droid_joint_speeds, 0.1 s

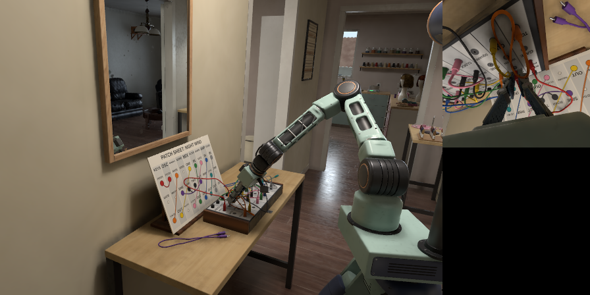R joints 89 55 65 128 -118 41 92, 470 -305 894, 48 -31 -82, 56 83 2, 11. Torso joints 361. Base. Camera 430 883 1450, 8 -96 -28, -100 -9 3

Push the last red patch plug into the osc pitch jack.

[0.10, -0.02, -0.03, -0.01, 0.00, -0.09, -0.08, 1.00, 0.000, 0.000, 0.000, 0.00]
